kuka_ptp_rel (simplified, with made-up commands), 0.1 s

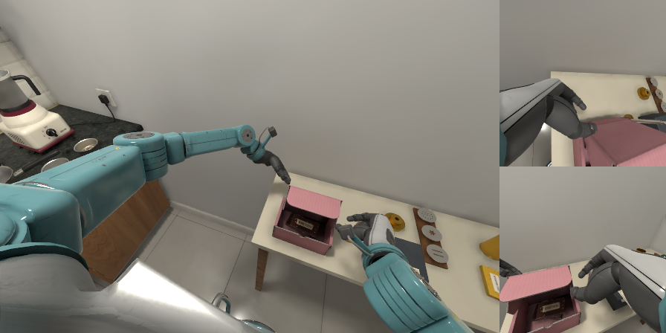R joints 27 31 -59 134 -11 -90 111, 416 -77 1025, 40 49 -78, 82 -56 7, 12, tips 15 28 124, 16 67 126, 7 44 74. L joints 64 30 -79 58 106 -47 49, 558 107 942, -31 -82 -48, -77 -8 63, 20, tips 16 -22 125, 15 -71 126, 6 -43 74. Torso joints 412. Base. Camera 109 35 1468, 62 30 -73, 43 -90 0

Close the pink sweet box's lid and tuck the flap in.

R: PTP_REL {A1 1.27, A2 -3.32, A3 -1.36, A4 -1.62, A5 -1.20, A6 -1.84, A7 -0.49}
R: GRIP(12.2)
L: PTP_REL {A1 0.50, A2 -3.10, A3 0.30, A4 -4.47, A5 1.60, A6 -2.83, A7 0.30}
L: GRIP(20.5)
